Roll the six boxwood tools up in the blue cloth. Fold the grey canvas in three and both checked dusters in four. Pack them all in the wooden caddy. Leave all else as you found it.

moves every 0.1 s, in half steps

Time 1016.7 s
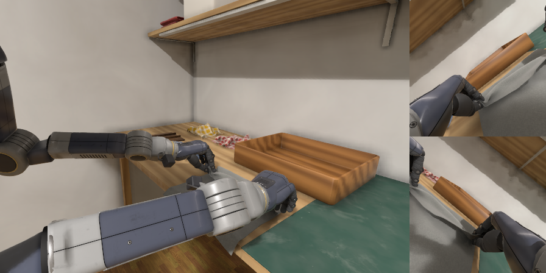C515 R543572363538582543554443562000t515543625i523550626m504548625r487547622l472549610e445549284 L508572411550582528429557460000t513457625i523447626m505452625r488453622l473451610e386547377

R500496500t502516493i497493497m500500498r500505500l499505500 L500498500t504484493i497509496m500499498r499495500l499495500
R502496501t501498498i499505499m500509500r500509500l499509500 L502496501t503502499i498497499m499489502r499490500l499490500
R502496501t501490500i499510500m501511500r500513500l499516501 L503496504t502511500i498494499m500491501r500487500l499487500
R502496501t501488500i499513500m500512500r500510500l500511500 L503496504t503513501i499491499m500491501r500490500l500492500
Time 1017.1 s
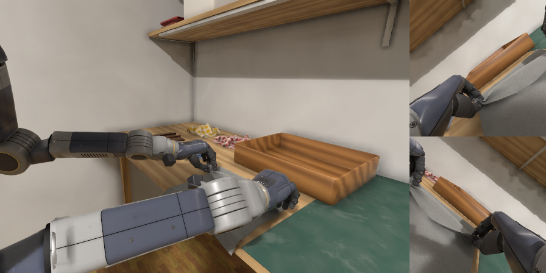C515 R543572363538582543554443562000t515541624i522555625m504556625r487555622l471558610e445549285 L509572412550582528429557460000t514459624i521443626m504444626r487444622l472442610e386547379

R501494503t500488500i499509499m500508500r500507500l501506499 L503494499t502513501i500492499m500492500r500494500l500494500
Rt500494500i499504499r500505500l501503499 L501494498t500505501i500495500r500496500l501496500
R496496498502500501500t500490500i500508499m500510500r500509500l501509500 L499494497t500509500i500491500m500489500r500491500l501489500
R495496496t500491500i500509500m500510500r500509500l500511500 L495496496t499509500i500491500m500489500r500490500l500488500
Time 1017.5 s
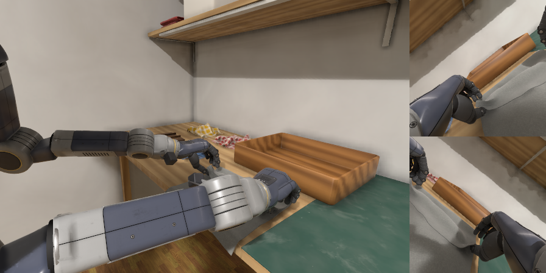C515 R543571363538582543554443562022t515528624i521565625m504565625r487564622l472567609e445548286 L509571412550582528428557460021t515471625i521435625m504435626r487436622l473434610e386546380

R494494495t500492500r500509500 L494496495r500491500
R492496494 L493496492
R491496491 L492496489e494500499
R489496490500502500500 L490496488
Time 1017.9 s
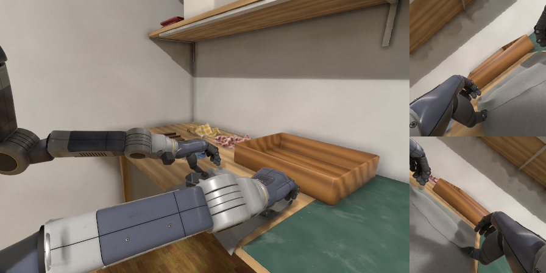C515 R542571363538582543554443562037t515521624i521573625m504573625r487573622l472575609e444549283 L508571411550582528428557460037t515479625i521427625m504427626r487427622l472425610e385547378

R487494489 L489494490
R485492486500502500500t500495500i500505500m500505500r500505500l500505500e492502480 L484492488t500505500i500495500m500495500r500495500l500495500
R482488482500504500500e478498490 L478490481500498500500
R477486480500504500500e463492507 L474488476500496500500
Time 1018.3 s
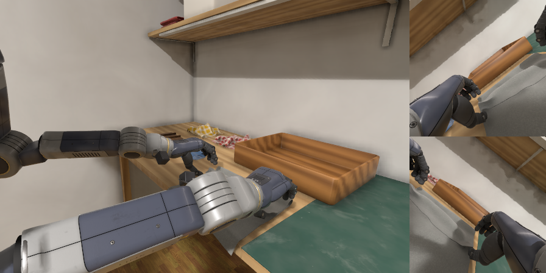C515 R540569360539582543555443560042t515519624i521575625m504575625r487576622l472578609e442549279 L505569409550582528429557460042t514481625i521425625m504424626r487424622l472422610e382548374

R475486479500504500500e451488523 L472486475500496500500
R478492481e456486527 L477488480500496500500
R488496488498502499500e477492515 L487494489
hold
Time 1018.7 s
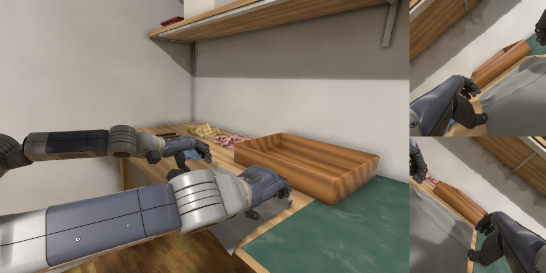C515 R535567356540582542557442559047t515516624i521578625m504578625r487578622l472580609e433547283 L500567404549582530430558458047t514484625i521422625m504422626r487422622l472420610e379548370

L499500497
R500500500
hold
hold
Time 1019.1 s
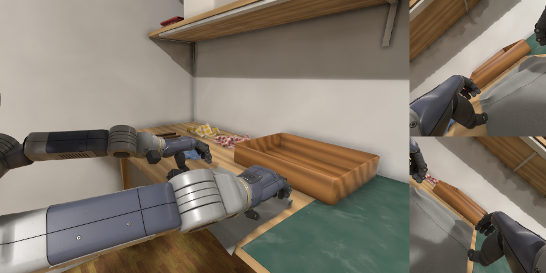C515 R535567356540582541557443559047t515516624i521578625m504578625r487578622l472580609e433547283 L500567404549582530430557458047t514484625i521422625m504422626r487422622l472420610e379548371

hold
L506500505497500507500t501495500i500502500m500503500r500503500l501501500
L514502511492498516500t501488500i500511500m500511500r500511500l501509500
L519504511488498521500t500491500i500512500m500513500r500512500l500510500
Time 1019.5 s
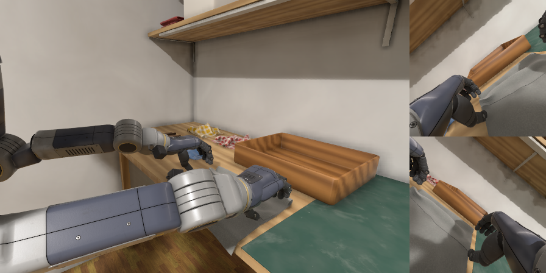C515 R535567356540582541557443559047t515516624i521578625m504578625r487578622l472580609e433547283 L502568406542587526426549454033t515477625i521428625m504428626r487428622l473425610e382548371

L522500515487498523500i500507500m500506500r500506500l500510500
L524498519485498522500m500501500r500503500l500504499
L525498517485496522500t501494498i500502499m500501499l500503500
L521500512487498523500t500498500i500502500r500502500l500501500
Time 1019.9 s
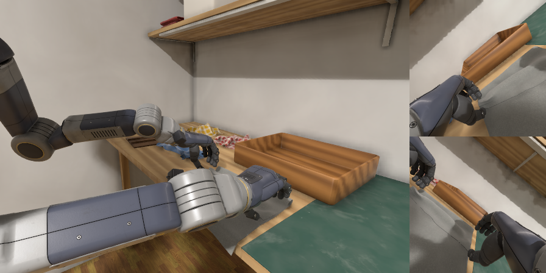C515 R535567356540582541557443559047t515516624i521578625m504578625r487578622l472580609e433547283 L507569410526595517420530448023t515472624i521434625m504433625r487434622l472432609e393542390

L514500507488500521500t500496499i500502500r500502500l500501500
L507506503489498517500t500501501i500500501m500502501
L504510502491498514500t500496499i500502500m500501500e524478527
L502512501492500512500t501489497i500506498m500503499
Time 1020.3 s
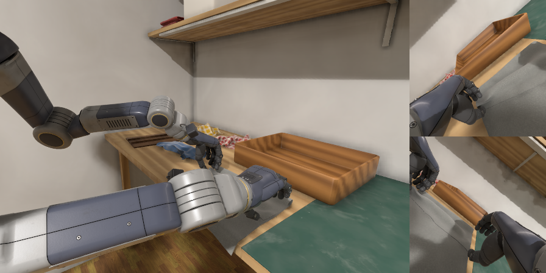C515 R535567356540582541557443559047t515516624i521578625m504578625r487578622l472580609e433547283 L508571410513599509417516446019t515469624i521436625m504435625r487435622l472433609e401537398

L501514503492500512500t500500501i500501500m500501500
L500514500493500510500t500504501
L501510498495500506500
L500506500t500503500
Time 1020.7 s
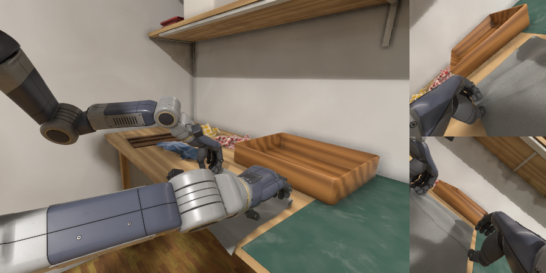C515 R535567356540582541557443559047t515516624i521578625m504578625r487578622l472580609e433547283 L508574410507600504417508445020t515471624i521436625m504436625r487435622l472433609e405534401

hold
hold
L499498497
Lt500497500i500504500m500504500r500504500l500503500
L499498497499500502500t500495500i500505500m500505500r500506500l500505500
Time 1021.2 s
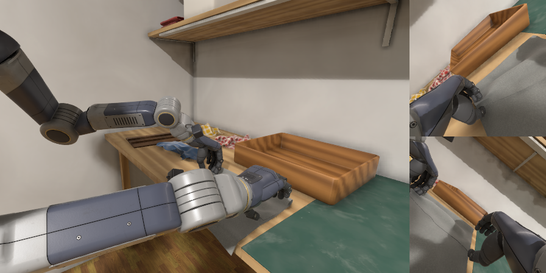C515 R535567356540582541557443559047t515516624i521578625m504578625r487578622l472580609e433547283 L508574410507600504417508445017t515470624i521438626m504438626r487437622l472434609e405534401

L497500496i500506500m500505500r500506500l500505500
Lt500496500i500506500m500506500r500506500l500505500
L495500497t500496500i500506500m500505500r500506500l500505500
L495498497i500506500m500506500r500506500l500505500
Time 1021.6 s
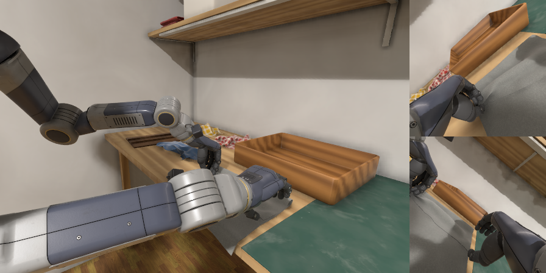C515 R535567356540582541557443559047t515516624i521578625m504578625r487578622l472580609e433547283 L508574410506600504417507445006t515465624i521444626m504444626r487444622l472440609e405534400

L495498496t500496500i500506499m500506499r500506500l500505500
L495498496t500496500i500506499m500506500r500506499l500505500
Lt500496500i500506499m500505500r500506499l500505500
L497498496t500496500m500505500l500505500
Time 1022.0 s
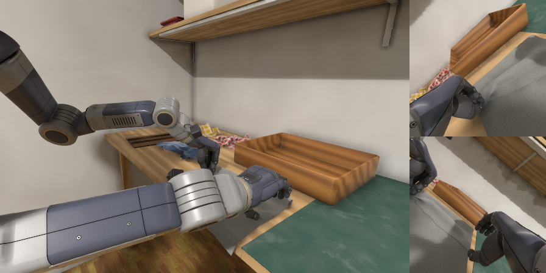C515 R535567356540582541557443559047t515516624i521578625m504578625r487578622l472580609e433547283 L507574410506600504417507445000t515461625i521450626m504451626r487452621l472447609e404535400

L497498496t500495500l501505500
L494494495t500493499
L490490493t500492499
L486490491t500492499
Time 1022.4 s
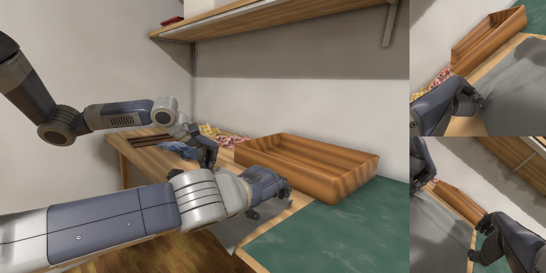C515 R535567356540582541557443559047t515516624i521578625m504578625r487578622l472580609e433547283 L506573408506600504417507445000t515461626i521451625m504453626r487453621l473451609e403535400

L486492489t501487495i499507497m500503498
L486498489t503477490i498512495m500506497
L487502489t504468484i497517492m501509495
L492502494t505469485i498516492
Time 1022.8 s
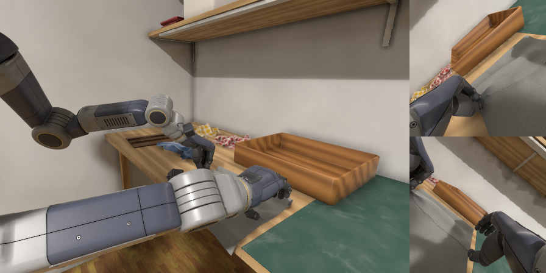C515 R535567356540582541557443559047t515516624i521578625m504578625r487578622l472580609e433547283 L503572407506600504417507445000t513458625i521452625m504453626r487453621l473451609e401537398

Lt502499500i500499501m500496500r500496500l500498500
Li499498500l500496500
Lt500498499
Lt500498499
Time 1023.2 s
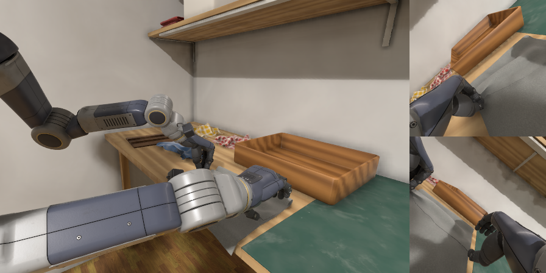C515 R535567356540582541557443559047t515516624i521578625m504578625r487578622l472580609e433547283 L503573406506600504417507445000t514460625i521451625m504449626r487450621l473447609e400537398

hold
Lm500501499
Lt501496498i501499500
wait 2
Lt501495499
Lt501494499i500499500m500501500
hold
Lt501496499i500498500
Lt501497499i500497501m500501500
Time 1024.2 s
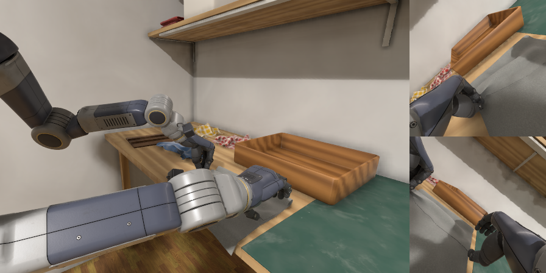C515 R535567356540582541557443559047t515516624i521578625m504578625r487578622l472580609e433547283 L503573406506600504417507445000t513460625i521452625m504450625r487449621l473447609e400537398

Lm500500499
Lt501497499m500500499
L499498497t501497499m500500499
L502490496496500503500t501500499i501494501m500498500r500497501l499498500
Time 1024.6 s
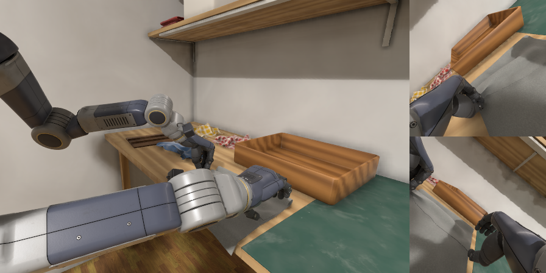C515 R535567356540582541557443559047t515516624i521578625m504578625r487578622l472580609e433547283 L503572406506600503417506445000t513459624i521449626m504449625r487449621l473447609e401537398

L504480495492498507500t501505500i501492501m500493501r500492501l500494500
L508478497488496510500t501509500i500493499m500489501r500489500l500493500
L512478499488494510500t501503500i500494500m500497500r500497500l500496500
L516484503489494508500t500508500i499494498m500492500r500493500l500491500
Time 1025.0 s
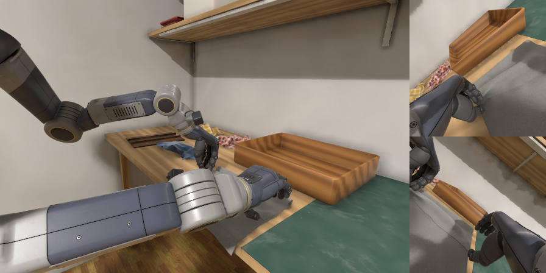C515 R535567356540582541557443559047t515516624i521578625m504578625r487578622l472580609e433547283 L505568406499600495418496442008t514465624i522443626m504442625r487441622l472441609e407533402

L523492507492494507500t500511500i500486500m500490500r500491500l500491500
L531496513493494505500t501510500m500489500l500492500
L536496517494496504500i500492500r500493500l500493500
L532496516496496505500e539472512
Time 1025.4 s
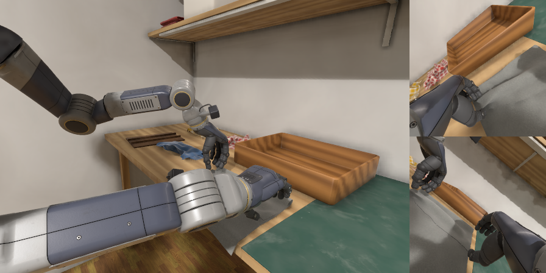C515 R535567356540582541557443559047t515516624i521578625m504578625r487578622l472580609e433547283 L512567409495599490421489440029t515475624i521431625m504431625r487431622l472430609e415528404

L524498510496496503500t500501500e531476509
L513508504497498501500
L504518500499500502500
L498524499499500502500
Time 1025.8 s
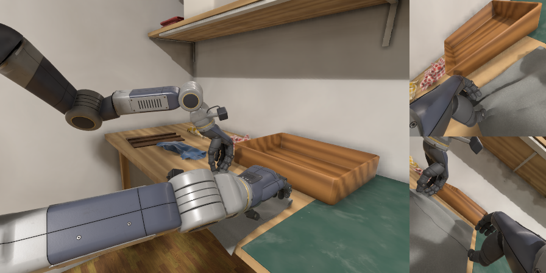C515 R535567356540582541557443559047t515516624i521578625m504578625r487578622l472580609e433547283 L515570410492599488422486439030t515476624i521431625m504431625r487430622l472428609e420525405

L497524496
L495516496500500500500
L493506492
L488500488
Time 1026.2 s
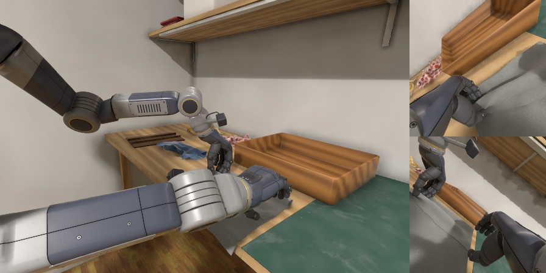C515 R535567356540582541557443559047t515516624i521578625m504578625r487578622l472580609e433547283 L514573409492599487422486439030t515476624i521431625m504431625r487430622l472428609e419527404

L481498484
L477498482
L475498479
L475500479
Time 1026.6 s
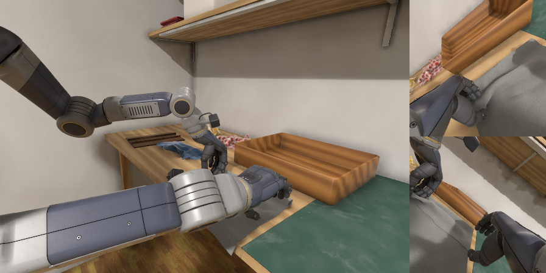C515 R535567356540582541557443559047t515516624i521578625m504578625r487578622l472580609e433547283 L509573405492599487422486439030t515476624i521431625m504431625r487430622l472428609e415530402

L477500482
L481498484
L486498489
L492498494
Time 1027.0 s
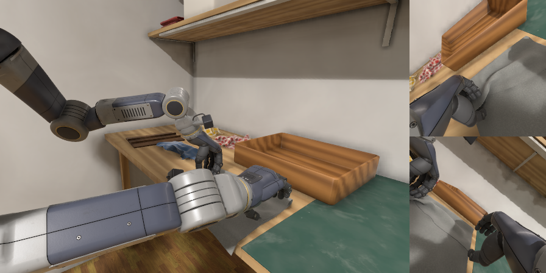C515 R535567356540582541557443559047t515516624i521578625m504578625r487578622l472580609e433547283 L506573402492599487422486439030t515476624i521431625m504431625r487430622l472428609e411532401

hold
L499500497
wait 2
L493490497506502496500t500505500i500494500m500495500r500495500l500494500e491500505
L487480494511504492500
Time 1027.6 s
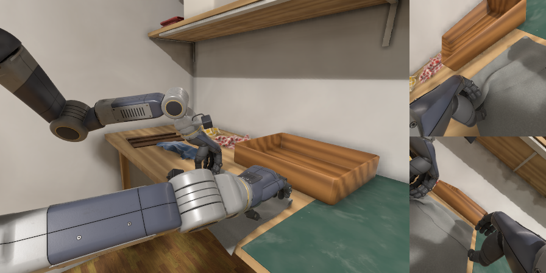C515 R535567356540582541557443559047t515516624i521578625m504578625r487578622l472580609e433547283 L505572402493599489421488439032t515477624i521430625m504430625r487429622l472427609e411532401

L484476492514504489500
R497498496t500496500i500504500m500504500r500504500l500504500 L483478489516504486500t500504500i500497500m500497500r500497500l500497500
R494498495t500495500i500505500m500505500r500505500 L479484488517504484500t500509500i500492500m500491500r500491500l501494500
R488498492l500504500e483494512 L476490486515504483500
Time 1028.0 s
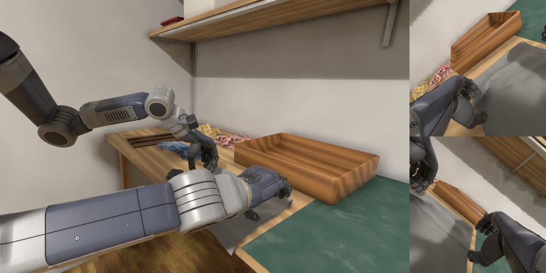C515 R535567356540582541557443559051t515514624i521579625m504580625r487580622l472582609e433546283 L503568401502600499419501441042t515482624i521425625m504425625r487424622l472422609e403536398

R482496487l500502500e470486521 L472494484515504483500l500495500
R477494482500502500500e462482524 L470496483516504481500l499497500
R472496480503502499500e456476527 L467498482517504479500e435532442
R469496476e452470535 L465498481515504478500l500499500e431528431
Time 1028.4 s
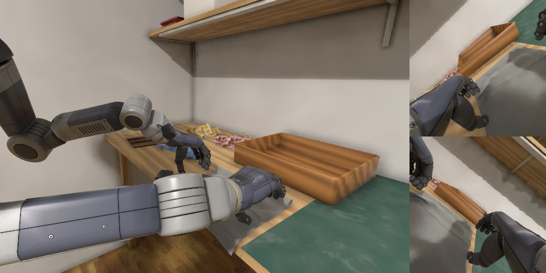C515 R531566353540582541557442558057t515511624i521582625m504583625r487583622l472585609e424543288 L497567398516598511419520445056t515489624i521418625m504417625r487417622l472415609e390544387

R469496476e454466535 L468496480514502480500e435516446
R471498477501502498500t500497500i500503500m500503500r500503500l500503500e458466535 L468496480514502480500t500503500i500497500m500498500r500498500l500497500e438496485
R470502474t500493500i500507500m500507500r500507500l501504500e457462537 L462500477514502480500t500506500i500493500m500494500r500494500l501497500e436482518
R467504473501502498500e460458536 L457506475513502482500i500494500
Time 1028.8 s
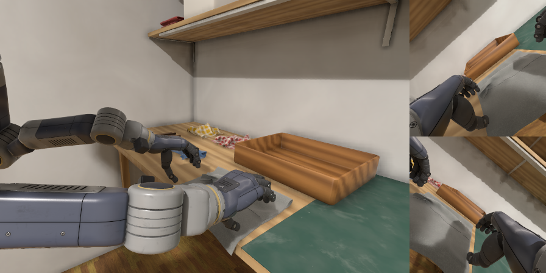C515 R524566347542580542557441557062t515509624i521585625m504586625r487586622l472588609e414535296 L489566394534591523424541450061t515491624i521415625m504415625r487414622l472412609e375544383

R465506472504502497500e463456535 L453510468511502481500l500497499e443466539
R463508471504502497500l500503499e467458531 L454512467511502483500e454464544
R470512474502502496500e478470523 L462512473510502485500e472470535
R480514481502500496500t500498500i500502500m500501500r500502500l499503499e489480514 L474512481509502486500e485478526
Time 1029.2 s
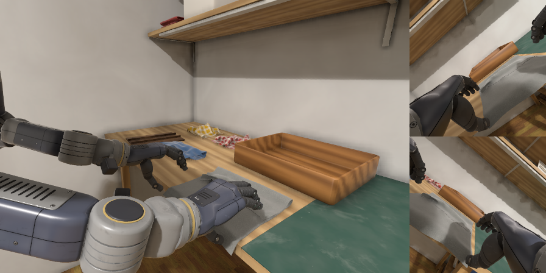C515 R517567342544579543557438555070t515504624i521589625m504589625r487590622l473590609e407526302 L481568388545584529429554455068t515495624i521411625m504411625r487411622l472409609e365536391

R490518488503500499500e500492513 L486518489507500490500e498488521
R498522495503500499500e506498514 L494522495506500492500e508492520
R500528500e513498520 L499526497505500494500e516494521
R502532501e518496527 L501528498503500495500e524492525
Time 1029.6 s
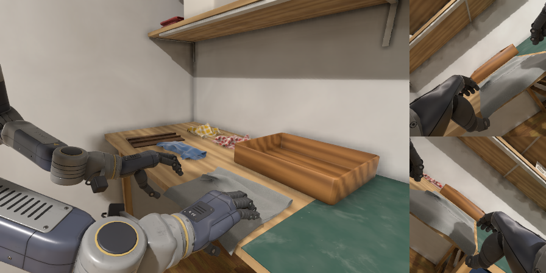C515 R515572341546577544555436554073t515503624i521591625m504590625r487591622l472593608e408525306 L479572387553578533434562459068t515495624i521411625m504411625r487411622l472409608e366534395

R502530501501500498500e519498525 L499528497502500496500e524494525
R504526502e519502520 L500524500e522496519
R512520508e524502525 L512518508501500498500e519502507
R521514512e532500531 L523514516
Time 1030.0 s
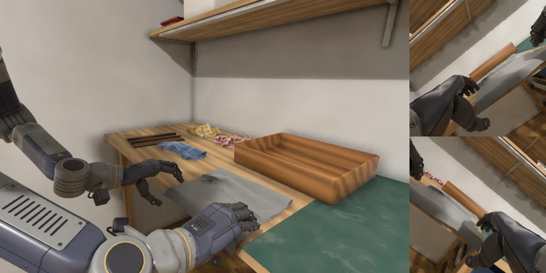C515 R517578342547577544555436553073t515503624i521591625m504590625r487591622l472593608e413525311 L480578388555577534435564459069t515495624i521411625m504411625r487411622l472409608e371533399

R521508512e527502522 L526508515
R517502511 L521502512
R512498508 L514498509
R508498506 L508498506
